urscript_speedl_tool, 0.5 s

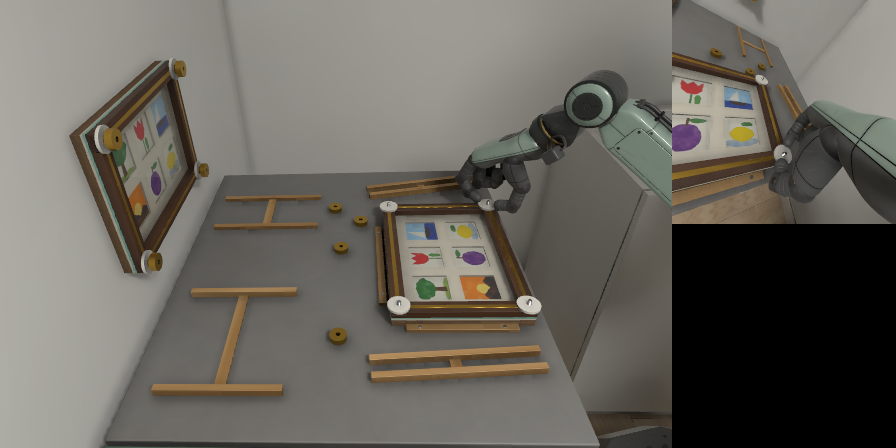R 263 497 740, -1 100 1, -75 -2 67, 13, tips 23 33 129, 24 77 131, 8 54 75, -13 52 67. Base. Camera 1306, -2 58 81, 100 4 0

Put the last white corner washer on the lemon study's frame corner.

speedl(in_tool([0.000, 0.000, 0.000, 0.00, 0.00, 0.00]), a=5)
rq_move(219)
set_thumb([0.000, -0.012, 0.004])
set_index([-0.002, 0.014, 0.005])
set_middle([0.000, 0.000, 0.000])
set_ring([0.000, 0.000, 0.000])
set_base([0.000, 0.000, 0.000])
